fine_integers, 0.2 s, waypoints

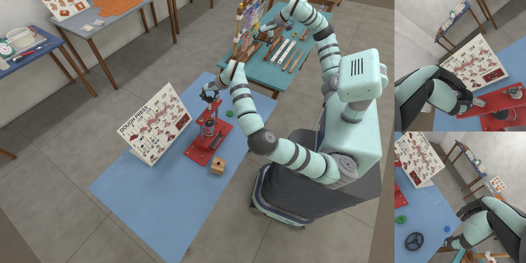R 499 -309 462, 0 0 -100, 100 5 0, 46, tips 12 10 105, 18 68 105, 3 69 105. L 641 65 376, 0 0 -100, -98 -18 0, 23, tips 12 -20 104, 17 -55 105, 3 -57 105. Base. Camera 425 638 1019, 25 -49 -83, -92 -39 -5
49922,-30920,46153,-21605,-22752,-5,4583,1220,1013,10484,1800,6849,10540,310,6863,10510,64127,6509,37582,24082,-20172,-64,2274,1179,-2049,10424,1745,-5501,10509,319,-5664,10495,0,0,0

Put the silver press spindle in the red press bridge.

49923,-30935,46149,-21615,-22762,13,4600,1221,1033,10481,1793,6827,10534,316,6815,10577,64183,6475,37379,24153,-20233,60,772,1355,-3970,9851,1688,-4228,10105,362,-4980,10267,-13,2,1
